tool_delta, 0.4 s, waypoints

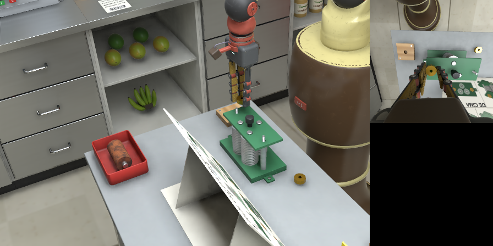R 92 804 1170, -1 100 -1, 46 0 -89, 29. Base. Camera 968, -5 60 80, 100 9 0

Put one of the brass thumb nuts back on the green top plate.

R490500501500500500491 B500500500
